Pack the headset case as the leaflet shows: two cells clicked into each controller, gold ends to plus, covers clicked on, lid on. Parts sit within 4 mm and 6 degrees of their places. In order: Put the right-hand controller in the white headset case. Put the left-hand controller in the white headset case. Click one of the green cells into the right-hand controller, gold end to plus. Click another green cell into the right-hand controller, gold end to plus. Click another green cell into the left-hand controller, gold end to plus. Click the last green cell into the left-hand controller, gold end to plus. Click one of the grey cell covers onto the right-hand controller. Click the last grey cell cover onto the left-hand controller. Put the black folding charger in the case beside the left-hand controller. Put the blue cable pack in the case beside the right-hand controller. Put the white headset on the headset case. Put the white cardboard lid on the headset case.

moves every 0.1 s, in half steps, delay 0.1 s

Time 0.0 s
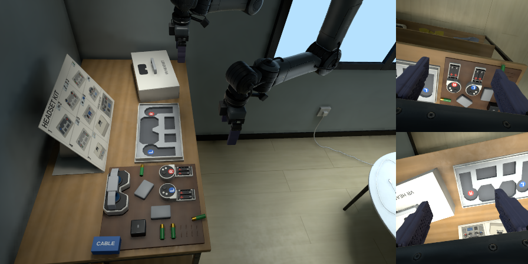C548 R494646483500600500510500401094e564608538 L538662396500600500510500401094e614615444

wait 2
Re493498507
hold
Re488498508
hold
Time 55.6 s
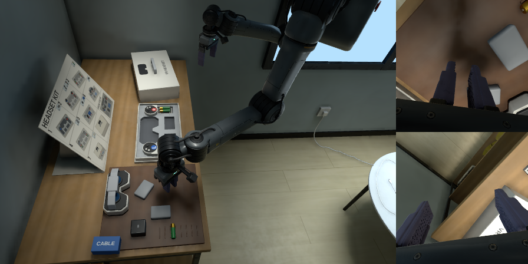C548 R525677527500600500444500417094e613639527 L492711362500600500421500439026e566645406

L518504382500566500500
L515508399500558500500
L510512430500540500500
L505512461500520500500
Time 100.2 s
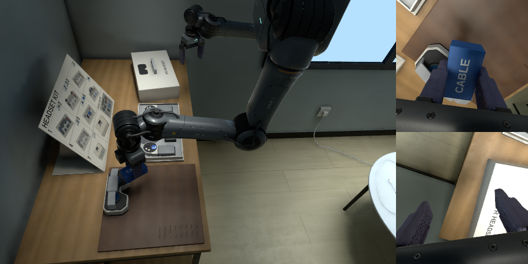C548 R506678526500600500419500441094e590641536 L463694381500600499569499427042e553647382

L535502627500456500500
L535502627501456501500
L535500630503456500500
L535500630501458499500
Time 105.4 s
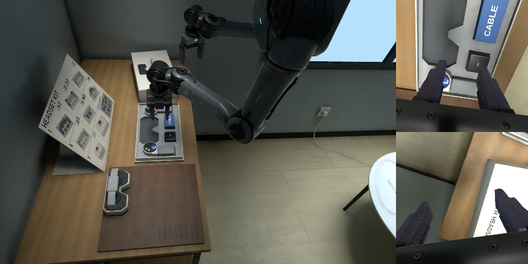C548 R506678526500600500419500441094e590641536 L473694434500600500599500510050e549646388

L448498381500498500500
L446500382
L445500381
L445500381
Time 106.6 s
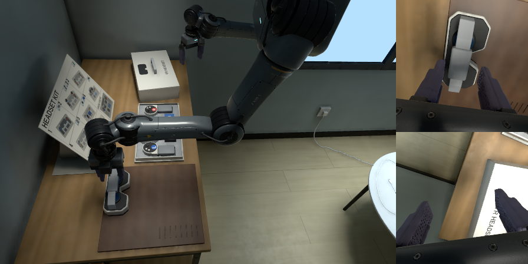C548 R506678526500600500419500441094e590641536 L443697367500600501599500511050e531642383

L499506496
hold
hold
hold
L500520503500498500500
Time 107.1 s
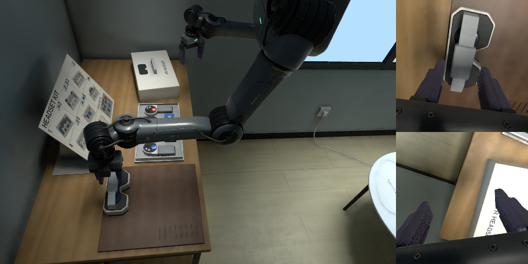C548 R506678526500600500419500441094e590641536 L443698366500600500599500511050e531642383

L500540503
L500540503500498500500
L499532501500498500460
L500518500499500501460
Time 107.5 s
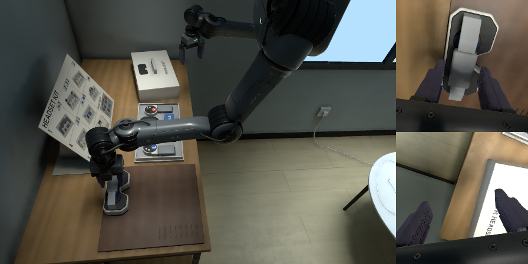C548 R506678526500600500419500441094e590641536 L443705367500600500599500513050e530641384

L501504499499502501460
L501500499500502500460
L499500499500502500466
hold
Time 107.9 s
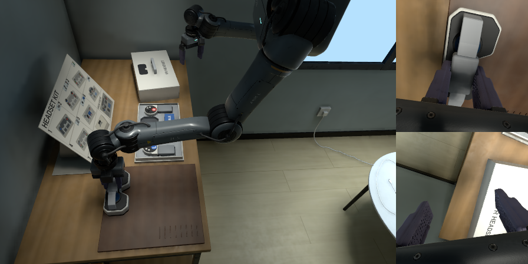C548 R506678526500600500419500441094e590641536 L443706367500600500599500512034e530641384

hold
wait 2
L501482501
L502464509
L505448536
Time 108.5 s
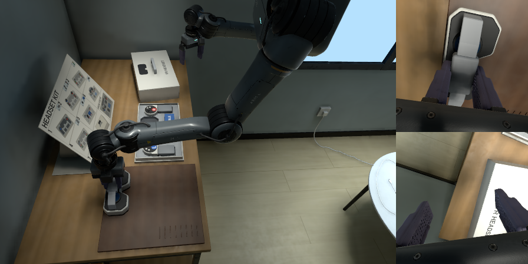C548 R506678526500600500419500441094e590641536 L443704367500600500599500511034e531642384

L512438567
L521452599
L527474618
L531490628
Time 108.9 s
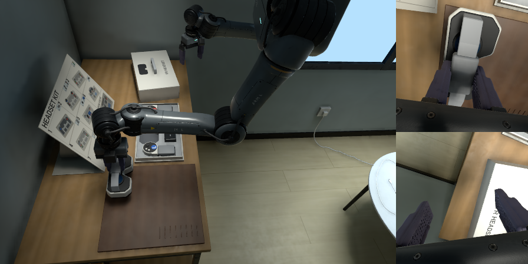C548 R506678526500600500419500441094e590641536 L447694384500600499599500511034e537644385

L529494629
L528496628
L528498628
L528500628
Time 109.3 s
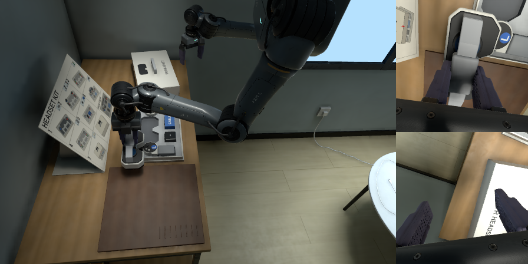C548 R506678526500600500419500441094e590641536 L454693413500600499599500511034e539644390

L526500626
L523502613
L521506596501502499500
L515510565
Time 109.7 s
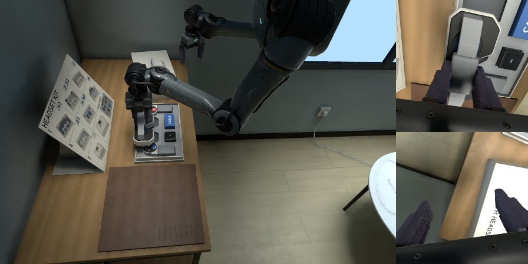C548 R506678526500600500419500441094e590641536 L459694439500600500599500511034e537643398

L508510536
L503506516
L500502503
L500500500
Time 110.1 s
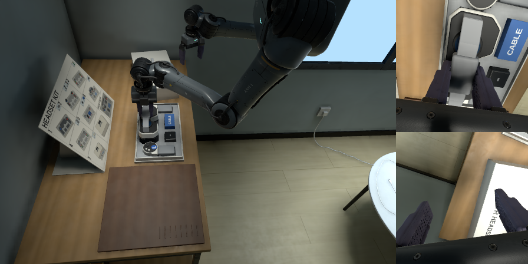C548 R506678526500600500419500441094e590641536 L461697447500600500599500511034e537643401

hold
hold
hold
L497514500
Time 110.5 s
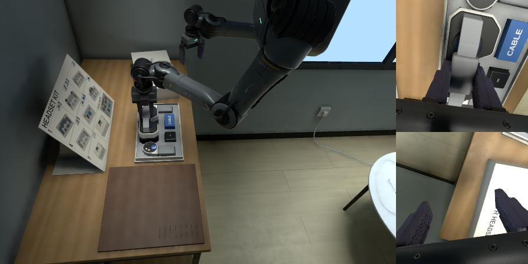C548 R506678526500600500419500441094e590641536 L461697447500600500599500511034e537643401

L499530501
L501534501
L500530500
L499526499
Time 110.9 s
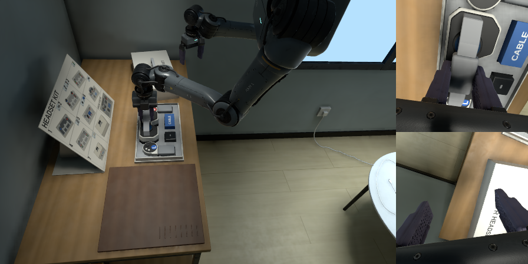C548 R506678526500600500419500441094e590641536 L461704447500600500599500511034e538642404

L499518501
L499508501
hold
hold
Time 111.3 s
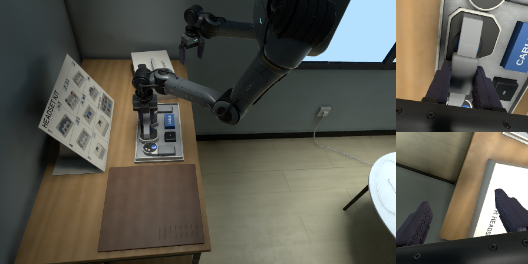C548 R506678526500600500419500441094e590641536 L461707447500600500599500510034e538642405

L499502499500498500510
hold
L501502499
hold
hold
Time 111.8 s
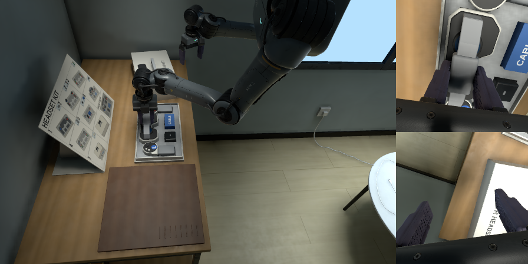C548 R506678526500600500419500441094e590641536 L461707447500600500599500511044e539642405

hold
hold
hold
R486502505500502500460 L500482500
R468502512500506500460 L500460500
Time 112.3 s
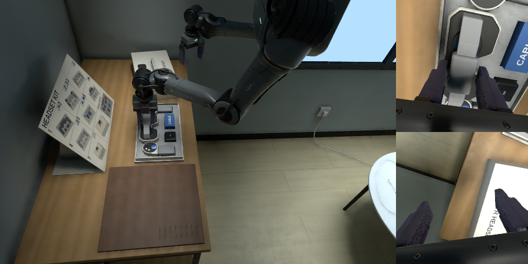C548 R505679527500600500419500442094e589641536 L462706447500600500599500511044e538642405

R441504521500514500460 L497428497
R415508530500518500500 L503402489e488502457
R396510536500520500460 L518400460
R390512539500524500470 L537414430
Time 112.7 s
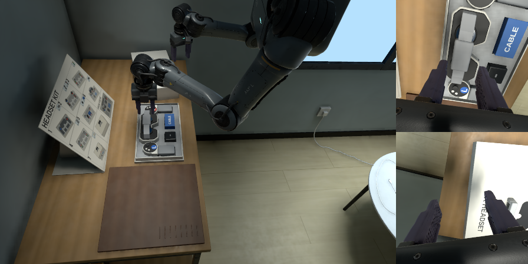C548 R487680533501600500412501453051e571644533 L463687443499600500599501511044e537643395

R389518540501524501500 L554444404
R391524540501522501500 L561470387
R409532533500520503500 L565488381
R431538524500516503500 L567498379
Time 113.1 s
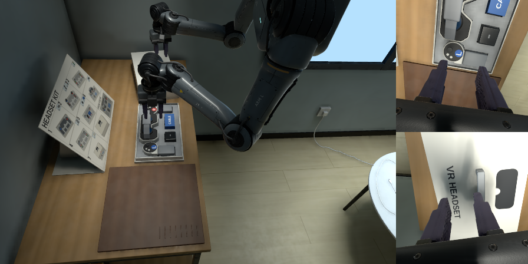C548 R464686541500600499405500469036e548643527 L475678420499600501599501511044e550646376

R462536515501508501500 L567502379
R484526506 L564502379
R496516504501502501500 L562502383
L556502394
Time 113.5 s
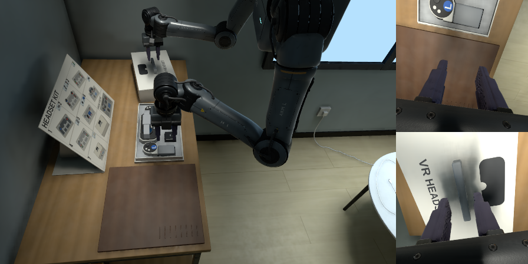C548 R458692543500600500404500473036e542642523 L489678393500600501599500511044e570644366

R500502500 L541502423
L525502453
L511502477
hold
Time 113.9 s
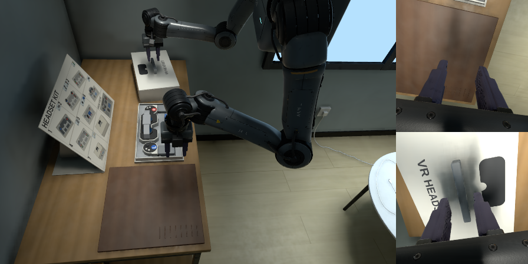C548 R458692543500600500404500473036e542642522 L496678382500600501599500511044e579642365

hold
hold
R500512500
R500526500501498499500
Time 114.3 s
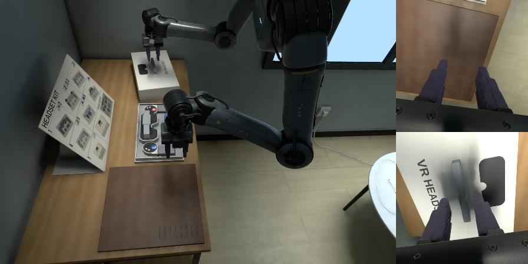C548 R458693544500600500404500473036e542642522 L496678382500600500599500511044e579642365

R500538500
R500542500
R500534497
R500522500500500500464
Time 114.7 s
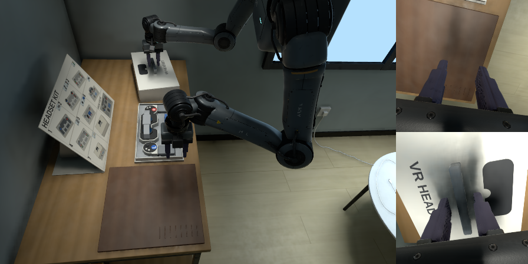C548 R458701543500600500404500472036e541642518 L496678382500600500599500511044e579642365

R500510500
R499502501500502500500
R500500500
hold
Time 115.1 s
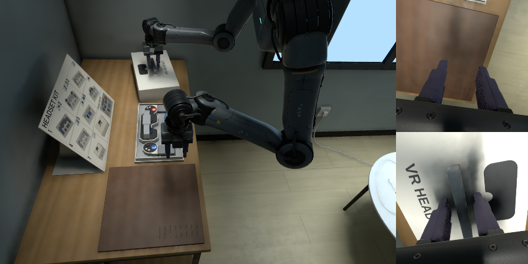C548 R458703543501600500404501473027e541642517 L496678382500600500599500511044e579642365

hold
hold
hold
hold
R500484500
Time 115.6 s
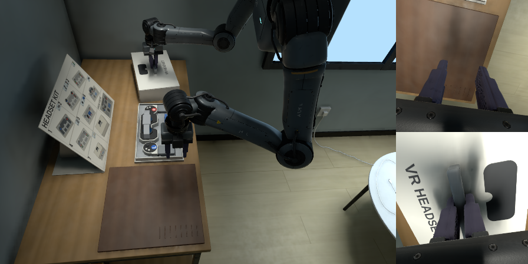C548 R458703543500600500404500473014e541642517 L496678382500600500599500511044e579642365

R500464500
R499432493
R501408477500502500500
R507404448500504500500
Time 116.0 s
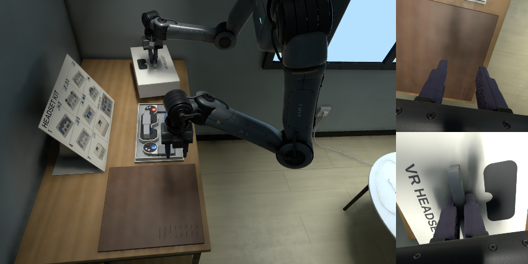C548 R458689541500600501404500474014e543641525 L496678382500600500599500511044e579642365

R515416420500504500500
R519442395500504500500
R520466381497504500500
R520486372497506500500
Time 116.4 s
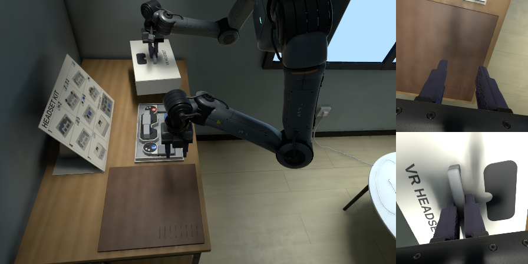C548 R462675519500600501403500477014e545641530 L496678382500600500599500511044e579642365

R520496372499506499500
R520498372499506499500
R519498374499506501500
R519498374499506501500
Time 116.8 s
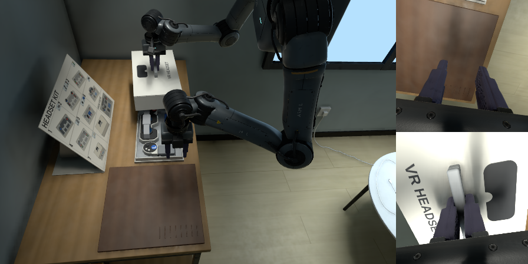C548 R467675491500600501402500482014e542641525 L496678382500600500599500511044e579642365

R519498374500506500500
R520500372499504499500
R520502378497504500500
R518506391499506501500
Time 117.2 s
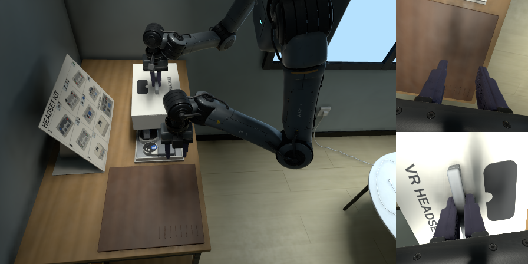C548 R472675463500600500401500487014e537641514 L496678382500600500599500511044e579642365

R515508409
R509510438500502500500
R505510466
R502508487
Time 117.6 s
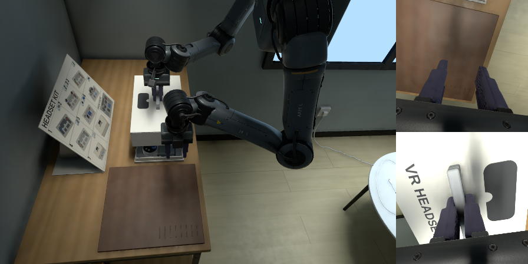C548 R474678448500600501401500489014e536640505 L496678381500600500599500511044e579642365

R500506497
hold
hold
hold
R500516500
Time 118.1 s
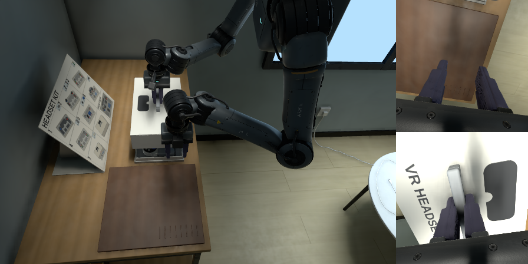C548 R474679448500600500401500489014e536640504 L496678382500600500599500511044e579642365

R500534500
R500546500
R499550501499502501500
R500550500
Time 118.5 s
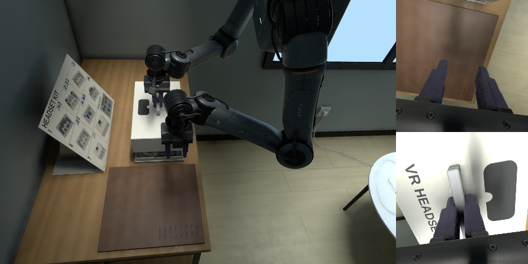C548 R474687448500600500401500489014e541641500 L496678382500600500599500511044e579642365

R503546500
R500536500
R499526501
R499522501
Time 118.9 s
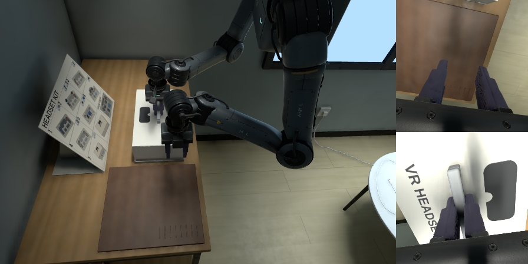C548 R474697448500600500401500490014e545642496 L496678382500600500599500511044e579642365

R501520499
R501510499
hold
hold
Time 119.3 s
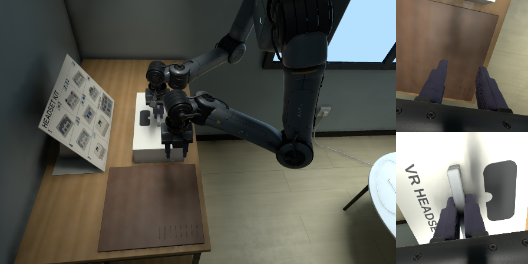C548 R474700448500600500401500490014e546642495 L496678382500600500599500511044e579642365

R499502501500500500516
hold
hold
hold
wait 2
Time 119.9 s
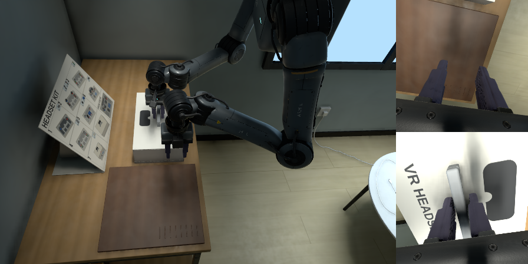C548 R474700448500600500401500490030e546642494 L496678382500600500599500511044e579642365

R501500499
hold
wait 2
R499486501
R500470500500500500540
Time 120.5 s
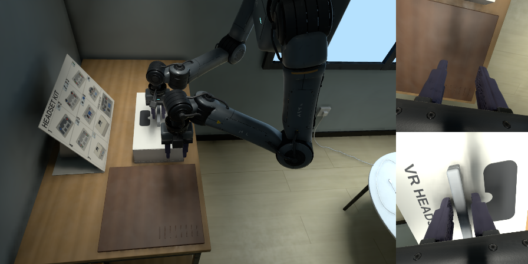C548 R474700448500600500401500490030e546642495 L496678382500600500599500511044e579642365

R500446500500500500540
R506426500500500500540
R521418500500500500540
R543422500501500499540
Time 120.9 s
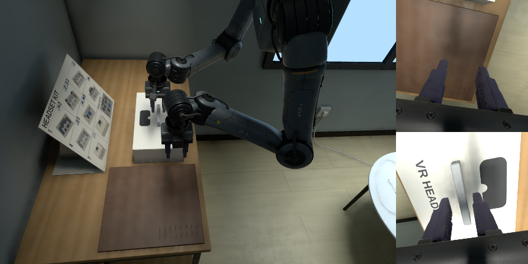C548 R475686448499600500401499490048e540641504 L496678382500600500599500511044e579642365

R562440501500500497539
R571458501e522510540
R557472501e544516517
R537484499e544514501
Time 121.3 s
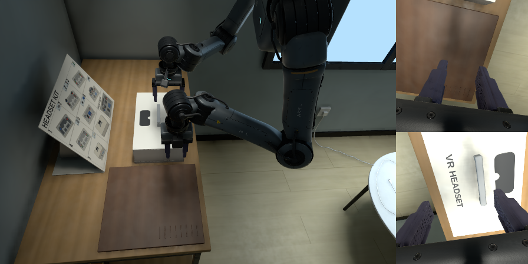C548 R488674448500600500401500490094e543643512 L496678382500600500599500511044e579642365

R516492500e527508497
R503498500500500500500e509504498
R500500500e501502499
hold
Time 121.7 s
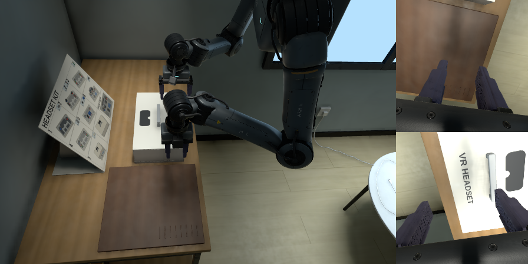C548 R491672448500600500401500490094e546644512 L496678382500600500599500511044e579642365

hold
hold
hold
hold
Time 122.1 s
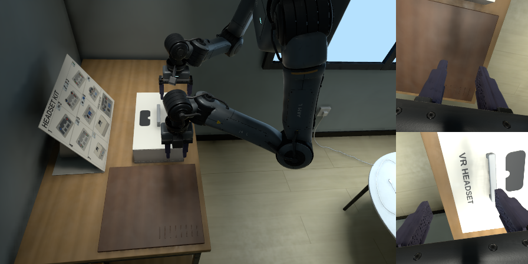C548 R491672448500600500401500490094e546644512 L496678382500600500599500511044e579642365

hold
hold
hold
hold
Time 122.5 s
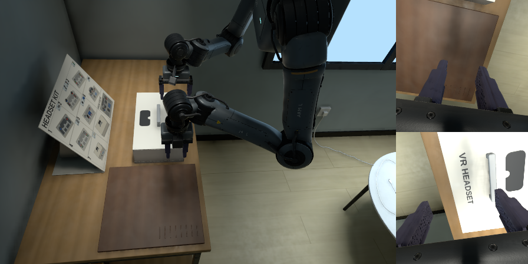C548 R491672448500600500401500490094e546644512 L496678382500600500599500511044e579642365

done
